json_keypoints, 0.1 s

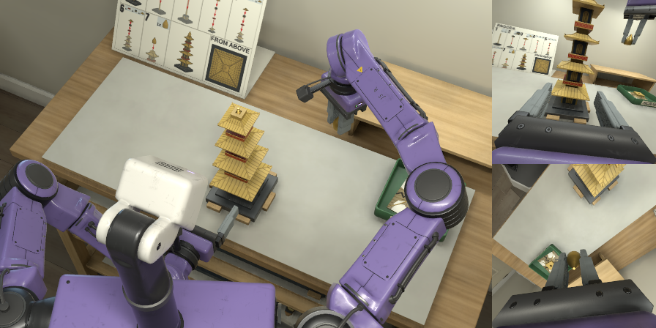R 593 -287 272, 0 0 -100, 82 58 0, 25. L 462 -28 131, 91 -40 0, -40 -91 0, 80. Camera -339 -170 1448, 57 5 -82, 6 -100 -2
{"right": {"points": [592.4, -287.4, 392.0, 574.6, -300.2, 271.9, 611.2, -274.2, 272.1]}, "left": {"points": [352.3, 20.4, 131.4, 441.7, -74.1, 130.9, 482.4, 17.8, 130.9]}}

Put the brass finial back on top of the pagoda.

{"right": {"points": [588.5, -240.4, 444.7, 576.3, -252.9, 324.7, 600.6, -227.5, 324.7]}, "left": {"points": [335.6, 27.3, 136.9, 425.4, -66.8, 137.1, 465.7, 25.2, 136.9]}}
